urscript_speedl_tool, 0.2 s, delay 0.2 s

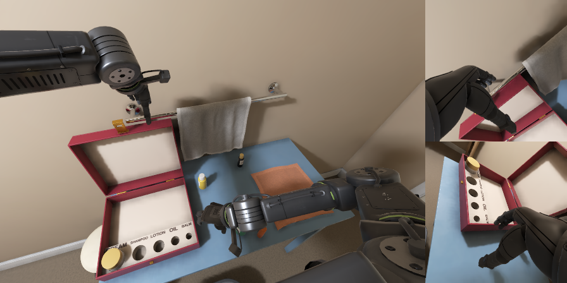R -2 595 192, 1 100 1, -92 1 40, 68, tips 12 -1 105, 20 79 105, 5 79 105, -9 33 56, -18 32 50. L -183 285 401, 0 100 0, 28 0 -96, 81, tips 13 10 103, 18 -89 104, 3 -90 105, -11 -90 102, -24 -88 86. Base. Camera 718, 0 72 70, 100 0 0

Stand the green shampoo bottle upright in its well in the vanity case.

speedl(in_tool([-0.106, -0.137, 0.018, -0.06, 0.01, -0.01]), a=5) # right
rq_move(42) # right
set_thumb([0.000, 0.000, 0.000]) # right
set_index([0.000, 0.000, 0.000]) # right
set_middle([0.000, 0.000, 0.000]) # right
set_ring([0.000, 0.000, 0.000]) # right
set_little([0.000, 0.000, 0.000]) # right
speedl(in_tool([0.000, 0.000, 0.000, 0.00, 0.00, 0.00]), a=5) # left
rq_move(0) # left
set_thumb([0.000, 0.000, 0.000]) # left
set_index([0.000, 0.000, 0.000]) # left
set_middle([0.000, 0.000, 0.000]) # left
set_ring([0.000, 0.000, 0.000]) # left
set_little([0.000, 0.000, 0.000]) # left
set_base([0.000, 0.000, 0.00])
